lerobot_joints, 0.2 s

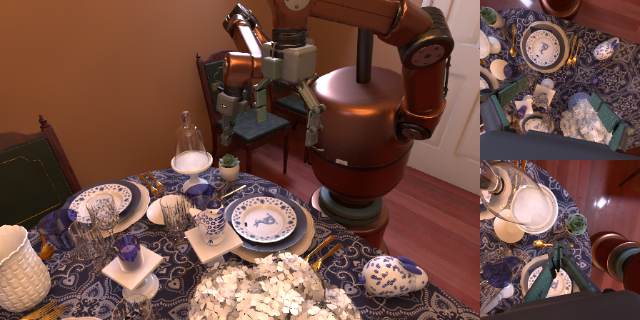R joints 150 63 -113 114 122 -82 -45, 588 -185 216, 7 -19 -98, -93 -36 0, 2. L joints 155 42 -123 54 146 -104 31, 685 175 418, 0 0 -100, 0 100 0, 138. Torso joints 191. Camera 1120 580 723, -51 -67 -54, -78 63 -3
{"right_j1.pos": 149.6, "right_j2.pos": 62.9, "right_j3.pos": -113.2, "right_j4.pos": 114.0, "right_j5.pos": 122.2, "right_j6.pos": -82.1, "right_j7.pos": -45.0, "right_grip.pos": 2, "left_j1.pos": 154.5, "left_j2.pos": 42.4, "left_j3.pos": -123.0, "left_j4.pos": 53.6, "left_j5.pos": 146.1, "left_j6.pos": -103.9, "left_j7.pos": 31.4, "left_grip.pos": 100, "t1.pos": 191.1}

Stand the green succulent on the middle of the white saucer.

{"right_j1.pos": 149.5, "right_j2.pos": 63.7, "right_j3.pos": -113.4, "right_j4.pos": 115.4, "right_j5.pos": 121.6, "right_j6.pos": -81.5, "right_j7.pos": -45.3, "right_grip.pos": 0, "left_j1.pos": 154.5, "left_j2.pos": 42.5, "left_j3.pos": -123.0, "left_j4.pos": 53.6, "left_j5.pos": 146.1, "left_j6.pos": -103.9, "left_j7.pos": 31.4, "left_grip.pos": 100, "t1.pos": 191.1}
